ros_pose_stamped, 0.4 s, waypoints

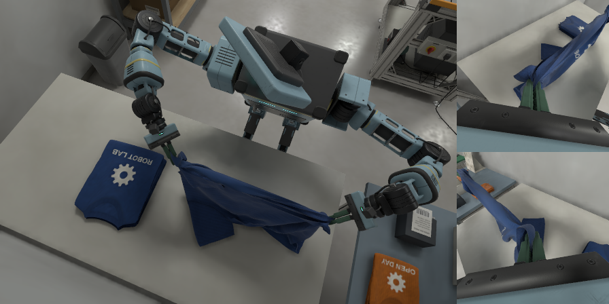R 531 -267 285, 50 65 -57, 80 -60 2, 3. L 528 293 288, 42 -61 -67, -83 -56 -1, 3. Base. Camera 819 13 1159, -41 -12 -91, -37 93 4
right_pose: {position: {x: 0.5307, y: -0.2672, z: 0.2846}, orientation: {x: -0.789, y: -0.403, z: -0.419, w: 0.200}}
right_gripper: {position: 0.0026}
left_pose: {position: {x: 0.5282, y: 0.2931, z: 0.2875}, orientation: {x: 0.806, y: -0.430, z: 0.361, w: 0.186}}
left_gripper: {position: 0.0032}
base: {forward: 0.0000, left: 0.0000, turn_left: 0.000}

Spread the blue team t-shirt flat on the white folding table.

right_pose: {position: {x: 0.4585, y: -0.2685, z: 0.2157}, orientation: {x: -0.781, y: -0.475, z: -0.347, w: 0.210}}
right_gripper: {position: 0.0000}
left_pose: {position: {x: 0.4564, y: 0.2938, z: 0.2180}, orientation: {x: 0.788, y: -0.499, z: 0.304, w: 0.194}}
left_gripper: {position: 0.0000}
